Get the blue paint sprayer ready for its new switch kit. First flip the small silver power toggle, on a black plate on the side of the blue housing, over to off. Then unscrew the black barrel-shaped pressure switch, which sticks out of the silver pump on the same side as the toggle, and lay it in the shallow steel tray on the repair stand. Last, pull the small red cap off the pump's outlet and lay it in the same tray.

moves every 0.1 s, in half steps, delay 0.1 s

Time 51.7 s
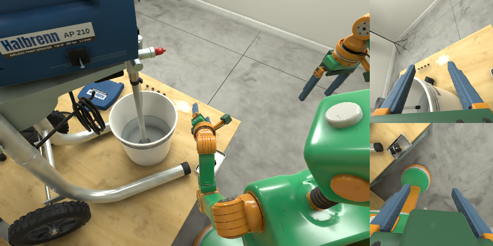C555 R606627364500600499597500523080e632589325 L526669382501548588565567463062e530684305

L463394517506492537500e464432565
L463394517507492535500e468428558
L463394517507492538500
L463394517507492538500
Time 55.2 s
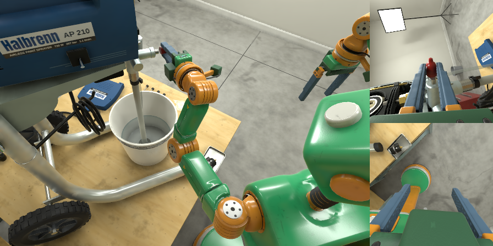C555 R606627364500600499597500523080e632589325 L493607388459521589505598479018e508643325

L542542505496500490500
L541570498491500486500
L541590493489498483500e520550497
L544602490487498479500e520556491
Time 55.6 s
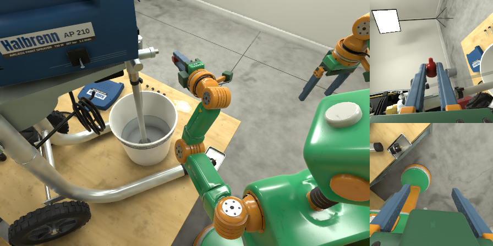C555 R606627364500600499597500523080e632589325 L502618389460527588512596476018e513648327

L544606490486498478500e523556488
L545606488486498478500e527556484
L545606488486496478500e528556480
L545608488486496478500e529556476
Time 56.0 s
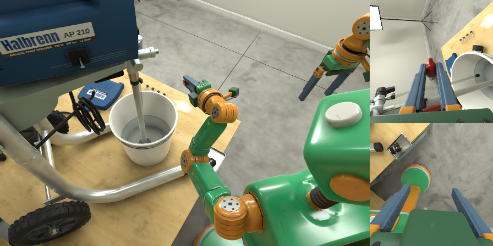C555 R606627364500600499597500523080e632589325 L512640387464540584527591468018e518661324

L545606488484498476500e529554473
L545606488484498473500e531550469
L547606487483498472500e531546466
L547606487483498469500e532542464
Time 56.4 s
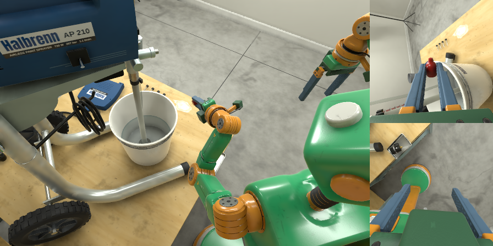C555 R606627364500600499597500523080e632589325 L522663384471555578544581460018e524673318

L545602485483496469500e532536467
L545600485481496468500e531530469
L545596485480496466500e529524470
L544592487481496465500e527518473
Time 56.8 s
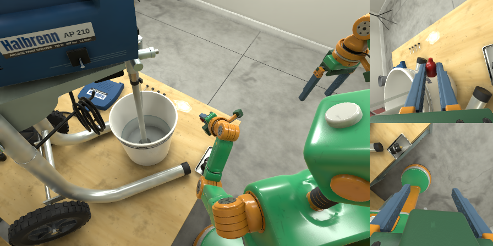C555 R606627364500600499597500523080e632589325 L531686382483570569562562452018e531682310

L541588487483498466500e522516474
L542586485483498466500e521514476
L542586485483496466500e520510480
L544586487481496468500e517508483
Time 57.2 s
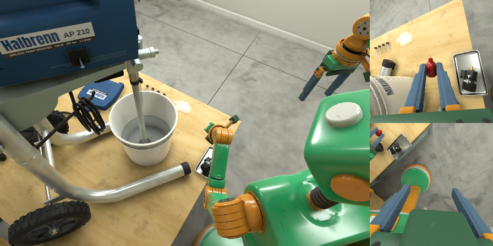C555 R606627364500600499597500523080e632589325 L541705379501581558576538447018e536686303

L544586487481496468500
L542586485483496466500
L538586487486498469500
L530584490488498477500e493502496
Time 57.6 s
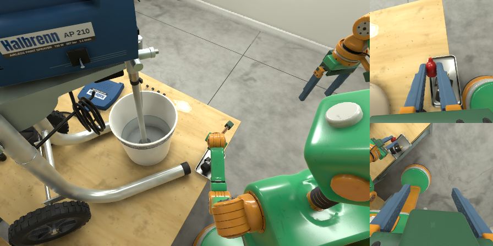C555 R606627364500600499597500523080e632589325 L550725377519587546583510446018e540687300

L517574494493498487500e489502497
L507562496
L501548496500500497500
L499538499
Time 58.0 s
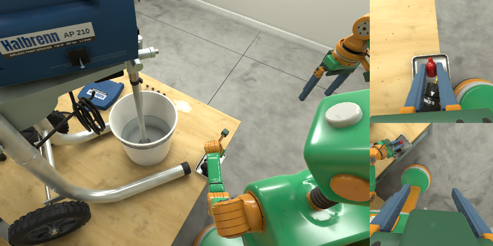C555 R606627364500600499597500523080e632589325 L554740376527587542584500446018e539687299

L497520500
L499506499
hold
hold
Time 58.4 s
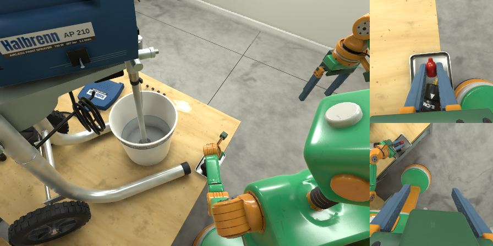C555 R606627364500600499597500523080e632589325 L553744376527587542584500446018e538687300

L499498499
hold
L497498500
hold
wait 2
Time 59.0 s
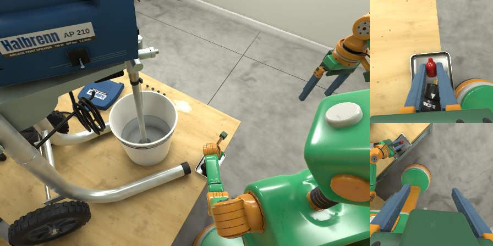C555 R606627364500600499597500523080e632589325 L553744376527587542584500446018e538687300

L496514504
L493530507
L493532507
L496526504
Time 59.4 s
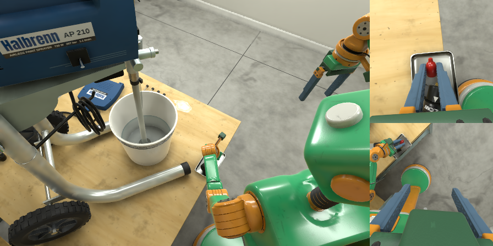C555 R606627364500600499597500523080e632589325 L552748377527587542584500446018e538686302

L497520503
L499514499
hold
L500502497
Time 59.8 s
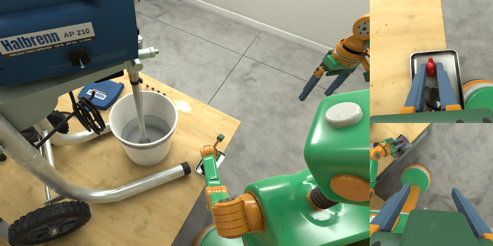C555 R606627364500600499597500523080e632589325 L552752378527587542584500446018e537685304

hold
L500502497500500500500
hold
L500502497500500500511
hold
L499494499
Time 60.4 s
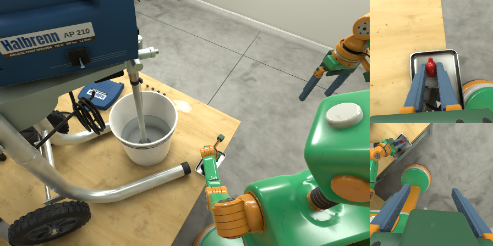C555 R606627364500600499597500523080e632589326 L552752378527586543584500446028e537686304

L499474499
L499456499
L499440499
L500430500
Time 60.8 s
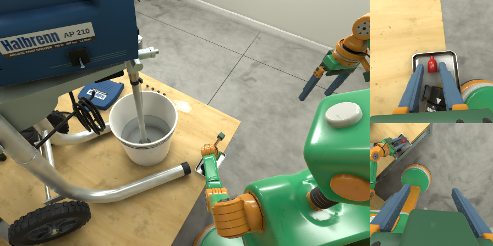C555 R606627364500600499597500523080e632589325 L551747378527587543584500447029e538686302

L500422500
L500416500e496496507
L501422499e494494511
L501436499
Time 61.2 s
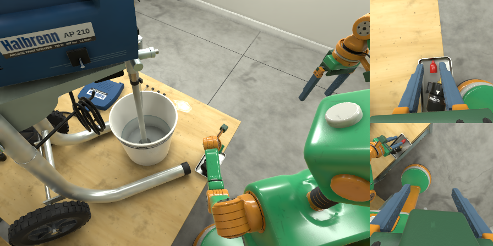C555 R606627364500600499597500523080e632589325 L551731378526586543585501447029e538686302

L500462500
L500486500
hold
hold
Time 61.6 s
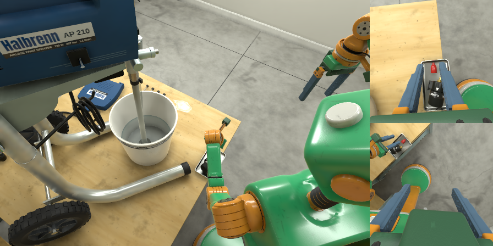C555 R606627364500600499597500523080e632589325 L551722378526587542585500447029e538685304

hold
hold
L501500499
hold
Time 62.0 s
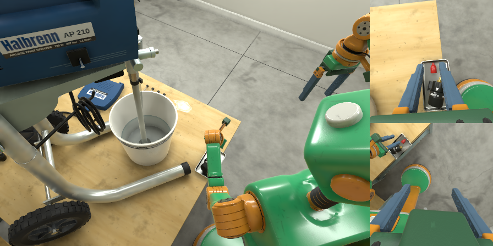C555 R606627364500600499597500523080e632589325 L552722378527587542584500446029e538685304

hold
hold
hold
hold
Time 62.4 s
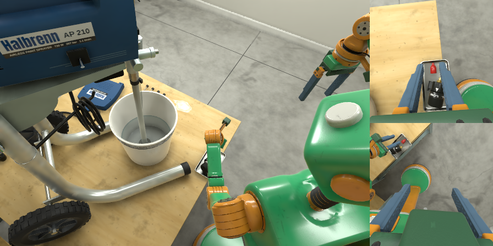C555 R606627364500600499597500523080e632589325 L552722378527587542584500446029e538685304

done
